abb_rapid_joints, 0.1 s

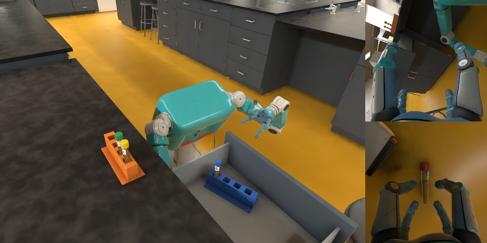R joints 66 29 -104 78 -142 48 -88, 334 -155 58, 0 0 -100, 100 5 0, 50, tips 0 -32 123, 31 0 123, 0 31 123, -31 0 123. L joints 60 48 11 135 -71 70 -118, 414 121 751, 5 -98 -21, -95 2 -32, 126, tips 0 73 123, 73 0 123, 0 -73 123, -73 0 123. Torso joints 7. Camera 1008 -712 1440, -68 46 -57, 56 83 0
T_ROB_R: MoveAbsJ [66.2,28.9,-104.4,78.4,-141.7,47.8,-87.8], vmax, fine, tool0;
T_ROB_R: g_MoveTo 49.9;
T_ROB_R: Set_thumb [0.0,-31.9,122.7];
T_ROB_R: Set_index [31.5,0.0,123.2];
T_ROB_R: Set_middle [0.0,31.4,123.0];
T_ROB_R: Set_ring [-31.2,0.0,123.0];
T_ROB_L: MoveAbsJ [60.1,48.0,10.7,135.4,-71.1,70.3,-117.7], vmax, fine, tool0;
T_ROB_L: g_MoveTo 126.1;
T_ROB_L: Set_thumb [0.0,72.7,123.1];
T_ROB_L: Set_index [72.8,0.0,123.1];
T_ROB_L: Set_middle [0.0,-72.8,123.1];
T_ROB_L: Set_ring [-72.8,0.0,123.1];
Set_torso [7.2];

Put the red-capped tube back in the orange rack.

T_ROB_R: MoveAbsJ [64.9,27.3,-104.6,74.2,-141.5,45.3,-89.0], vmax, fine, tool0;
T_ROB_R: g_MoveTo 50.1;
T_ROB_R: Set_thumb [0.0,-32.2,122.7];
T_ROB_R: Set_index [31.8,0.0,123.3];
T_ROB_R: Set_middle [0.0,31.7,123.0];
T_ROB_R: Set_ring [-31.6,0.0,123.1];
T_ROB_L: MoveAbsJ [60.0,48.0,10.7,135.4,-71.2,70.2,-117.7], vmax, fine, tool0;
